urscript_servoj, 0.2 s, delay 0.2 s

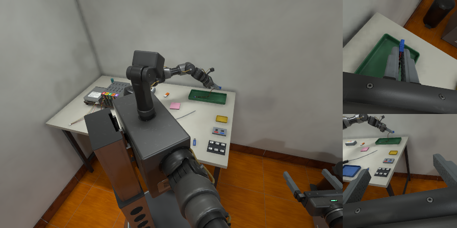R joints 35 113 -54 116 17 50 -92, 409 -429 355, 48 86 -19, 88 -47 6, 110. L joints 70 50 -66 71 -43 -4 -105, 750 387 122, 70 -34 -63, -43 -90 0, 6. Torso joints 670. Base. Camera -92 -507 910, 33 68 -66, 88 -48 -6
servoj([0.6131, 1.9674, -0.9369, 2.0218, 0.2890, 0.8722, -1.6076]) # right
rq_move(0) # right
servoj([1.2199, 0.8750, -1.1571, 1.2454, -0.7496, -0.0696, -1.8372]) # left
rq_move(241) # left
set_torso([0.670])
set_base([0.000, 0.000, 0.0000])

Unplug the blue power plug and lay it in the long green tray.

servoj([0.6141, 1.9680, -0.9385, 2.0222, 0.2905, 0.8729, -1.6073]) # right
servoj([1.1622, 0.7450, -1.2075, 1.0923, -0.6671, -0.0805, -1.8960]) # left
rq_move(254) # left
set_base([0.000, 0.000, -0.0004])
